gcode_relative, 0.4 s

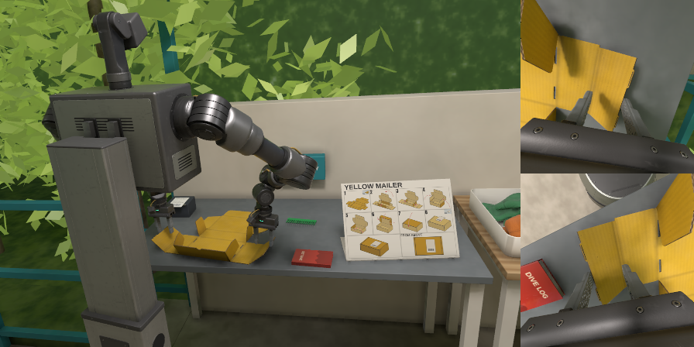R 453 -225 842, 0 6 -100, 0 100 6, 51. L 452 244 842, 0 -7 -100, 0 100 -7, 51. Base. Camera -863 -779 1624, 87 36 -33, 36 -93 -8

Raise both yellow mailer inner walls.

T1 G91 G1 X0.5 Y-19.2 Z-6.0 A2.2 B0.2 C-0.1 S49.9
T2 G91 G1 X0.4 Y18.9 Z-6.0 A-2.3 B-0.2 C0.0 S50.0
